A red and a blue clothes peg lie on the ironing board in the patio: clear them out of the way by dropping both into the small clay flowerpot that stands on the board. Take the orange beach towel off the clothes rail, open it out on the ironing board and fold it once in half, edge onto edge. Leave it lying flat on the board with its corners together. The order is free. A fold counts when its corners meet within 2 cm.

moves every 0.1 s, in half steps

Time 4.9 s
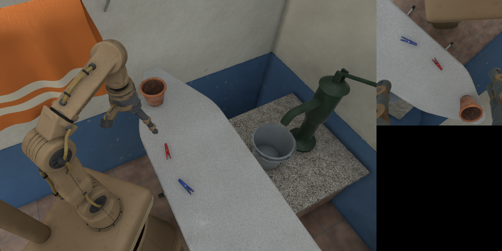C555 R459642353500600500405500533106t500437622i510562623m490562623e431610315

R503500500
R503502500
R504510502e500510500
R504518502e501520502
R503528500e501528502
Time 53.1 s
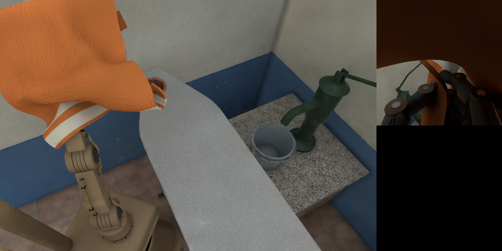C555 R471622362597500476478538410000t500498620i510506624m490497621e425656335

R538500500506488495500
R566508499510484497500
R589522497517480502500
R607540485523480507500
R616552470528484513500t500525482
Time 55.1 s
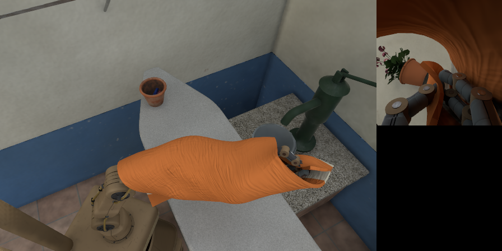C555 R554618308590467472519589459000t500499619i510506624m490498623e453657318

R537496463454512483500
R540508486455502487500m500478484
R542522505459492494500
R542534515466486502500
R540542519469486506500
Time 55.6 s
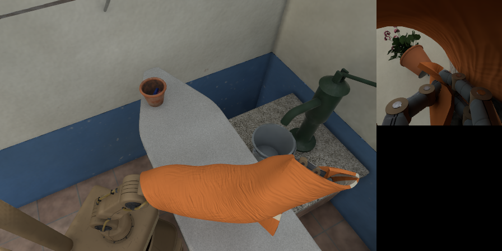C555 R565623307588454490527566430000t500499619i510506624m490500623e463662314

R532538518476488508500
R522530516483490508500
R510518510491494505500
R504506505497498502500
hold
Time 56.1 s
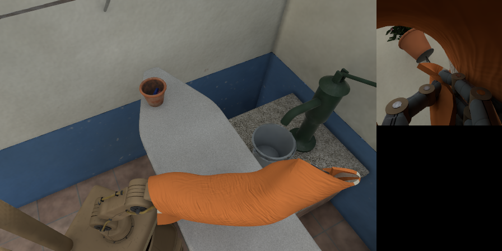C555 R569629309590457499528560425000t500499619i510506624m490500623e466664312

hold
hold
hold
R498500504
hold
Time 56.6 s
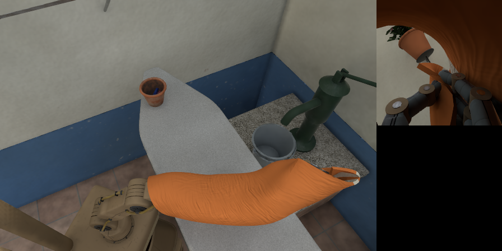C555 R569629309590457500528560425000t500499619i510506624m490500623e466664312

R498498504
hold
R500500503
hold
hold
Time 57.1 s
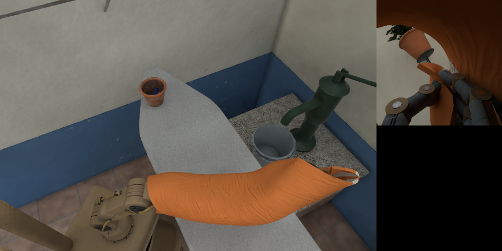C555 R569629309590457500528560425000t500499619i510506624m490500623e465664312

hold
hold
hold
hold
hold
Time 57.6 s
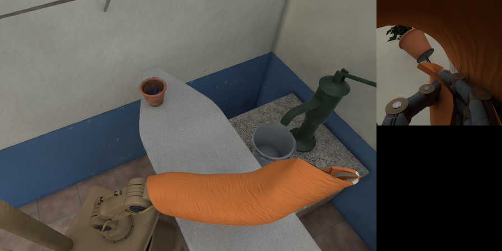C555 R569629309590457500528560425000t500499619i510506624m490500623e465664312

hold
hold
hold
hold
hold
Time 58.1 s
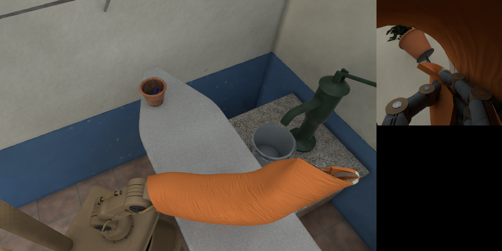C555 R569629309590457500528560425000t500499619i510506624m490500623e465664312

hold
hold
hold
hold
hold
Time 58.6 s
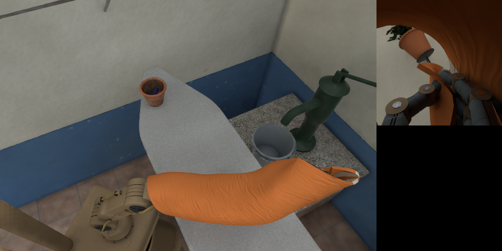C555 R569629309590457500528560425000t500499619i510506624m490500623e465664312

hold
hold
hold
hold
hold
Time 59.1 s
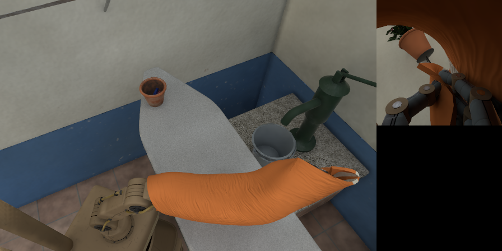C555 R569629309590457500528560425000t500499619i510506624m490500623e465664312

hold
hold
hold
hold
hold
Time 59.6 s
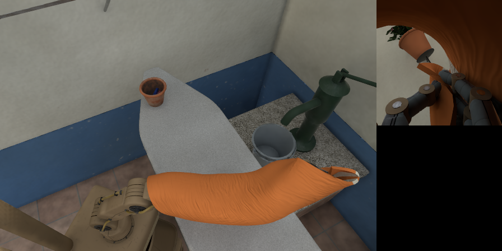C555 R569629309590457500528560425000t500499619i510506624m490500623e465664312

hold
hold
hold
hold
hold
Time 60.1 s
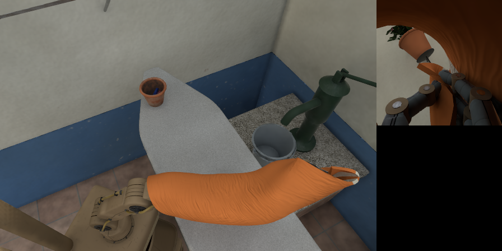C555 R569629309590457500528560425000t500499619i510506624m490500623e465664312

hold
hold
hold
hold
hold
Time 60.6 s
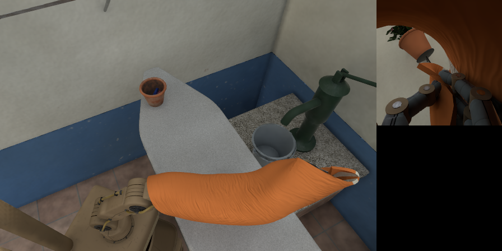C555 R569629309590457500528560425000t500499619i510506624m490500623e465664312

hold
hold
hold
hold
hold
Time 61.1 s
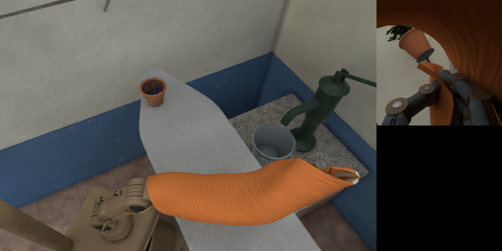C555 R569629309590457500528560425000t500499619i510506624m490500623e465664312

hold
R506502521504494499500
R512506541510488497500
R519510564515482493500
R520510581520476490500
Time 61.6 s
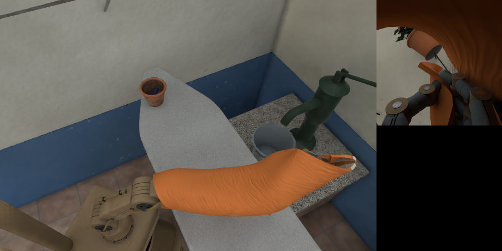C555 R572630319588453505538565434000t500499619i510506624m490500623e469667314

R518510588521474488500
R512510587520478487500t500523483
R509516577511484491500
R505522565502490496500
R503528559489498499500
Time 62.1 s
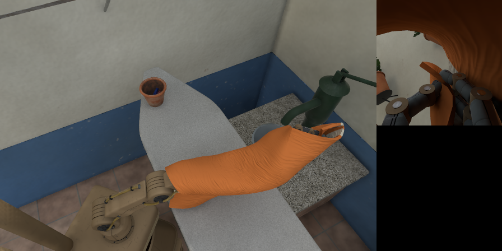C555 R574635340583445512552567447000t500500619i510507624m490500623e476676322

R503532559477506500500
R501534560467512500500
R498532560459516499500
R497532558452520497500
R497530558447522494500
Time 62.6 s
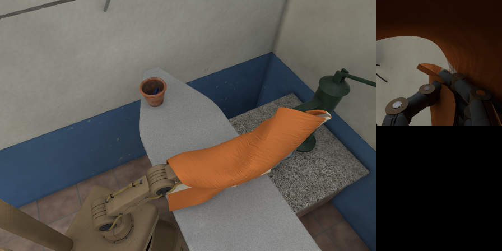C555 R574644356584449518542542419000t500499619i510506624m490501623e476678329

R494528558441524490500
R492524555439526490500
R489520551440528488500
R487516548440528486500
R486510544442528484500
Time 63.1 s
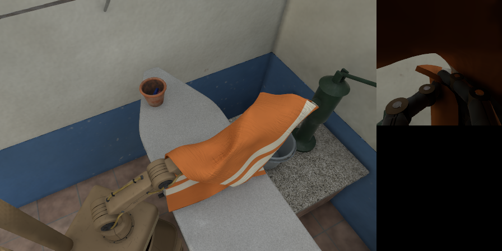C555 R571650371584451524520486403000t500499619i510504624m490503624e476681334

R487506538446528486500
R485500530449532487500
R485494520447536488500m500473483
R486490508443542492500
R488490497441546496500i500476484
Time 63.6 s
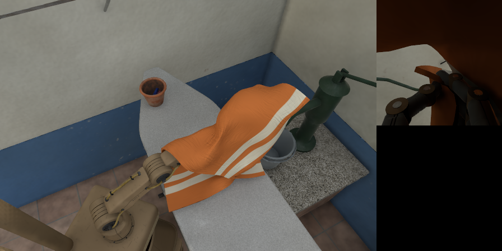C555 R567649376587454519485439422000t500499619i510502623m490504624e473680338

R487492490437548501500
R486494485435550505500
R485498487435546511500
R483502491435540515500
R478504497440532517500
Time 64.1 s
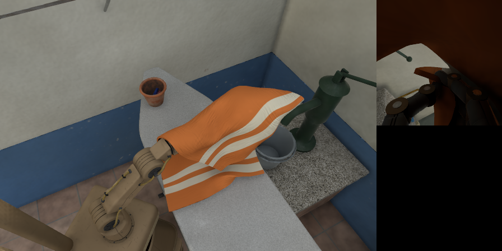C555 R563648373595468505470407480000t500500619i510501623m490504624e467673339

R475506504446524519500
R473506514454514519500
R470506523462508517500
R469506532475502510500
R468506540487496505500
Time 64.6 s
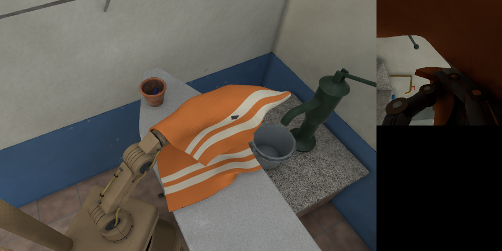C555 R555650379598482505482403515000t500500618i510500623m490505624e461668341

R464514548498494504500
R459524555507492502500
R454532561516492498500
R452536565521492494500
R451534567523490490500
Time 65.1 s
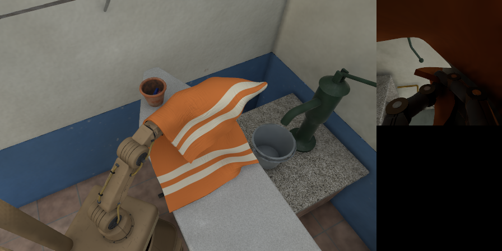C555 R542658395597479510479402502000t500500619i510501623m490504624e455669346

R449526565525488486500m500472482
R453518557525488486500
R462512545520488487500
R478506527513492490500
R491502512506496495500
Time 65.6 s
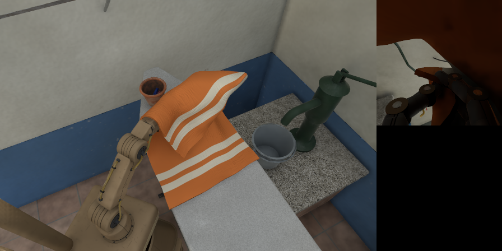C555 R532661408593466514468407483000t500500619i510501622m490504624e453675354

R498500504
hold
R502500499
hold
hold
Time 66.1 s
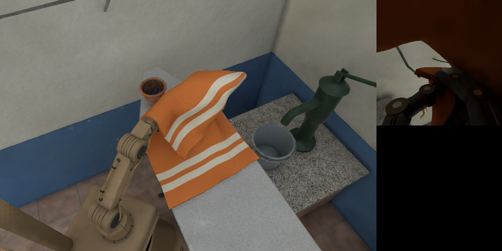C555 R531661408593465514468407482000t500500619i510501622m490504624e453675354

hold
R502500499503500500500
R502502499
R503510500e500510500
R503524500e500524500
